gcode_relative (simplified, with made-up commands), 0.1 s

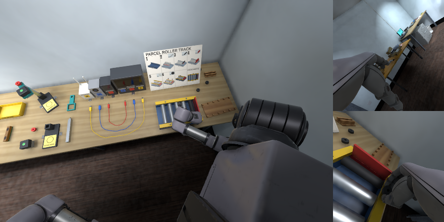R 169 -385 78, 0 0 -100, -76 -66 0, 22, tips 15 27 124, 22 64 125, 5 65 125, -12 43 55, -28 41 50. L 436 495 296, -26 37 -89, 11 -91 -41, 96, tips 15 12 123, 26 -105 124, 5 -106 125, -16 -106 122, -40 -102 103. Base. Head -60 68. Camera 188 -49 924, 19 -33 -93, -87 -50 0

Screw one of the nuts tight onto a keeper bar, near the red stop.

T1 G91 G1 X0.0 Y0.0 Z0.0 A0.1 B0.1 C1.7 S22.7
T1 M100 (thumb) 0.0 -2.1 0.1
T1 M100 (index) 0.0 2.1 0.1
T1 M100 (middle) 0.0 2.1 0.0
